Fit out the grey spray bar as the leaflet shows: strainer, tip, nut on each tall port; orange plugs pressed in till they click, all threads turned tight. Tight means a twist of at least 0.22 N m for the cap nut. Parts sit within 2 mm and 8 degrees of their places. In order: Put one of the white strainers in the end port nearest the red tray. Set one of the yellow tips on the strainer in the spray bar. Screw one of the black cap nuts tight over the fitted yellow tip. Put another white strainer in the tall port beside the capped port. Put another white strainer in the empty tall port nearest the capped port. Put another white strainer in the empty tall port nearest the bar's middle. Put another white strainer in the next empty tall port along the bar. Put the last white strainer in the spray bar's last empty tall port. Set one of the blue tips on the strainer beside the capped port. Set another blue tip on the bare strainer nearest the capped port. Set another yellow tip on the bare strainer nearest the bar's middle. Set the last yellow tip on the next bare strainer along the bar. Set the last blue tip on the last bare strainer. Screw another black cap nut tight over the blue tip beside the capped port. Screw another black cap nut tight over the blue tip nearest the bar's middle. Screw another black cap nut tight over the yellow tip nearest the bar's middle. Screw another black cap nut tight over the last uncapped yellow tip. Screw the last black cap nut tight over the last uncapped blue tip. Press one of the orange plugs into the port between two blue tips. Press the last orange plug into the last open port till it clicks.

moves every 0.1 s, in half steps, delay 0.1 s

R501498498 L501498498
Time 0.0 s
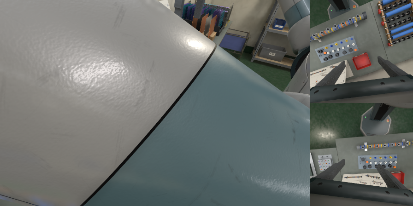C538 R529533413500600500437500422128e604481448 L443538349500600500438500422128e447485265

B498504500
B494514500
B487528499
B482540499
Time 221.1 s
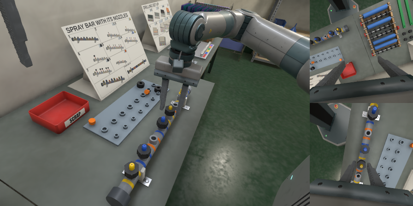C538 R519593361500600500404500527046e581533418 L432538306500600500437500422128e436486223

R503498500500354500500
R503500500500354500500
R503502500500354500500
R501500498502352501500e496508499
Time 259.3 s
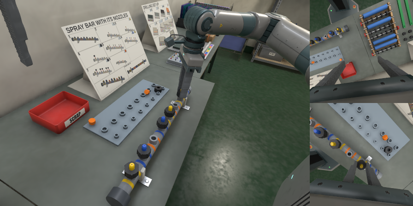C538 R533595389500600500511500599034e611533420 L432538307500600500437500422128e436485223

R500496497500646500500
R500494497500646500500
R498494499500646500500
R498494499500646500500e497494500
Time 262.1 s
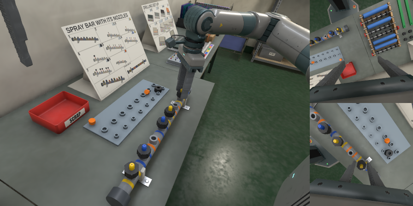C538 R532594389500600500469500595046e611533420 L432538306500600500437500422128e436484222

R501498498500354500500
R501498498500354500500e496502499
R501498498500354500500
R501498498502354501500
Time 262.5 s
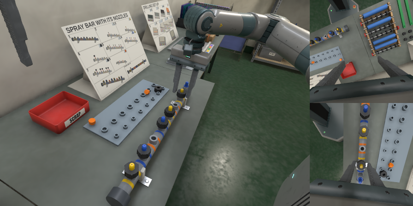C538 R532594389500600500409500541046e611534420 L432538306500600500437500422128e436484222

R501498498502354501500
R501498498500354500500e496504502
R501498498500352500500
R500498497500352500500
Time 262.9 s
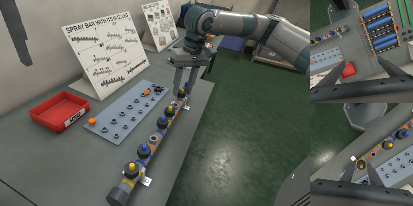C538 R532594389500600500408500460046e611535420 L432538306500600500437500422128e436484222

R501498498502354501500e494502501
R501498498502358501500
R501498498502376501500
R501498498500400500500
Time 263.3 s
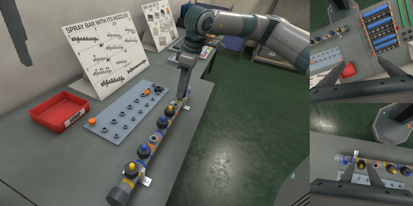C538 R532594389499600500468499405046e611535420 L432538306500600500437500422128e436484222

R501502498501434498500
R501506498501460498500
hold
R500502497500492500500
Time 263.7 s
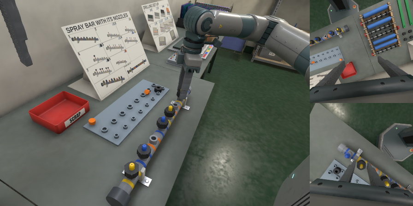C538 R532595389500600500505500400046e611536420 L432538306500600500437500422128e436484222

hold
R501498498502500501460
R501498498502500501460
R501498498500500500464
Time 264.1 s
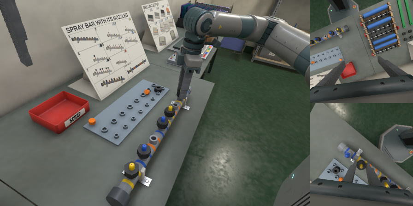C538 R532595389500600500507500400034e610537420 L432538306500600500437500422128e436484222

hold
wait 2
R501498498500546500500e497494500
R501498498500592500500
R501498498500628500500
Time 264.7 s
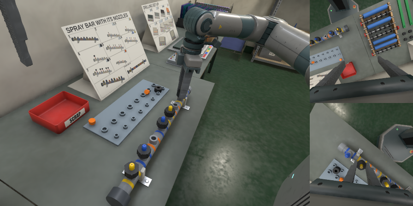C538 R532595389500600500502500400034e611536420 L432538306500600500437500422128e436484222

R501498498500640500500
R501498498500644500500e499496502
R500498497500646500500
R501498496500646500500
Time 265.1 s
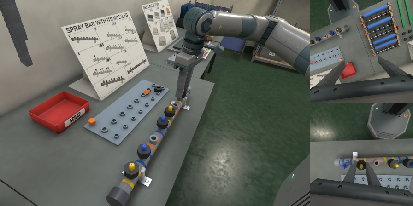C538 R532595389500600500433500425034e611536420 L432538306500600500437500422128e436484222

R501498496500646500500
R501496496500644500500e499496502
R501496496500644500500
R500496497500646500500
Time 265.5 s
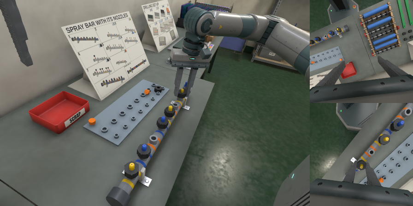C538 R532595389500600500400500499034e611535420 L432538307500600500437500422128e436484222

R500496497500646500500e497494500 Le501502506
R500496497499646502500
R500496497499646502500
R500496497499646502500
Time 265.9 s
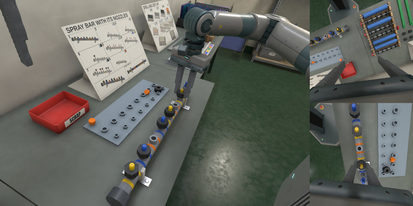C538 R533596389500600500440500580034e611534420 L432538307500600500437500422128e436484222

R500496497500646500500e497498500
R500496497499646502500 Le495508506
R500496497499646502500
R500496497499644502500e498492499
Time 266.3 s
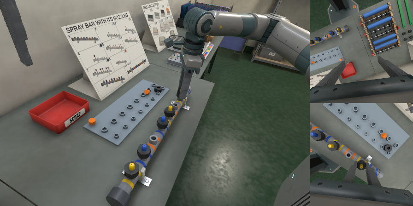C538 R533596389500600500508500600034e611534420 L432538307500600500437500422128e436484222

R498496499499644502500
R498496499499646502500
R498494499499646502500
R498494499499646502500
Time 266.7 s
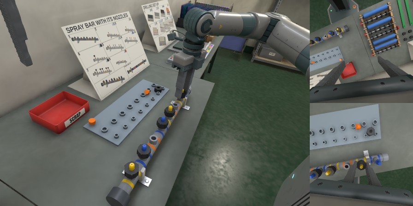C538 R533596389500600500578500562034e611533420 L432538306500600500437500422128e436485222

R498494499499642502500e498492499
R498494499499624502500
R498494499500600500500
R500494500500566500500
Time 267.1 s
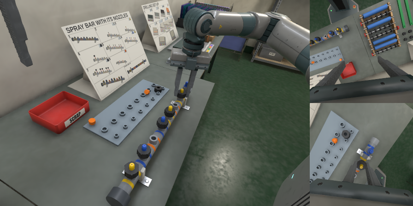C538 R532596389500600500599500487034e611533420 L432538306500600500437500422128e436485223

R501494498500540500512
R501494498500520500500
hold
R501498498
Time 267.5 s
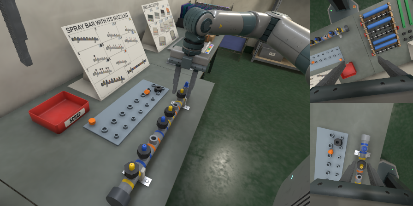C538 R532595389500600500591500458046e611532420 L432538306500600500437500422128e436485223

R501498498500492500500
R501498498500454500500
R501498498500408500500
R501498498502374501500
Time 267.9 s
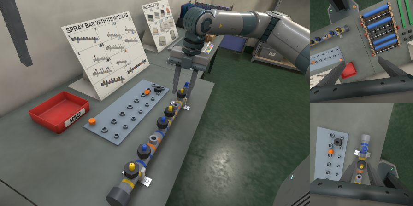C538 R532595389500600500593500463046e611533420 L432538306500600500437500422128e436485223

R501500498502360501500e496500499
R501500498500356500500
R501498498500354500500
R501498498500354500500
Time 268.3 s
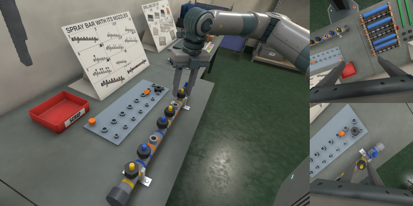C538 R532595389500600500594500535046e611533420 L432538306500600500437500422128e436485223

R501498498500354500500
R500498497500354500500e499504502
R500498497500354500500
R500498497500354500500
